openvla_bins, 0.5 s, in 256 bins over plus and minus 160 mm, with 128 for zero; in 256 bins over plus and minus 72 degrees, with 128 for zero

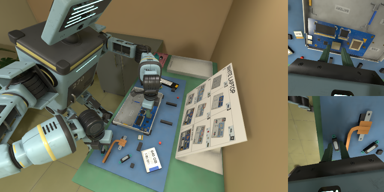R -191 240 633, -1 71 71, 100 4 -3, 23. L 30 88 745, -1 71 70, 33 -66 67, 35. Base. Camera 646, 1 -71 -71

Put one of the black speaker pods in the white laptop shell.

128 125 125 128 128 128 17 127 122 133 128 124 122 153 128 128 128
